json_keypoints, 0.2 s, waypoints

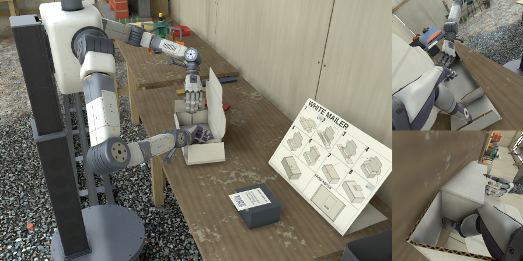R 461 -256 42, 85 -20 -48, 19 98 -8, 0, tips 16 38 124, 22 52 126, 4 50 125, -13 47 121, -28 49 109. L 481 -12 108, -14 -2 -99, 31 95 -7, 96, tips 15 12 123, 21 -106 124, 4 -106 125, -13 -107 122, -28 -104 102. Base. Camera -138 -1381 883, 37 77 -52, 90 -43 1
{"right": {"points": [359.0, -232.4, 100.1, 459.6, -266.3, 43.2, 463.4, -246.7, 41.6], "thumb": [15.8, 38.5, 124.1], "index": [22.4, 52.2, 126.0], "middle": [4.2, 49.7, 125.1], "ring": [-13.1, 47.3, 121.3], "little": [-27.9, 49.1, 109.3]}, "left": {"points": [497.4, -9.6, 226.6, 498.9, 42.5, 103.9, 462.5, -67.4, 111.7], "thumb": [15.2, 11.8, 123.1], "index": [21.1, -105.6, 124.1], "middle": [3.7, -106.2, 125.3], "ring": [-12.6, -106.6, 121.6], "little": [-28.0, -104.4, 102.1]}, "base": [0.0, 0.0, 0.000]}

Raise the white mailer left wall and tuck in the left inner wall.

{"right": {"points": [358.8, -233.6, 94.5, 460.0, -267.2, 38.5, 463.7, -247.6, 37.0], "thumb": [14.3, 59.8, 115.4], "index": [19.6, 37.8, 119.8], "middle": [4.8, 44.4, 122.5], "ring": [-12.3, 44.6, 119.9]}, "left": {"points": [499.2, -7.3, 237.6, 500.7, 43.2, 114.3, 464.6, -66.6, 123.3], "thumb": [15.2, 12.1, 123.0], "index": [21.3, -105.7, 123.9], "middle": [3.8, -106.4, 125.3], "ring": [-12.6, -106.8, 121.6], "little": [-28.0, -103.9, 102.1]}, "base": [0.0, -0.3, 0.001]}
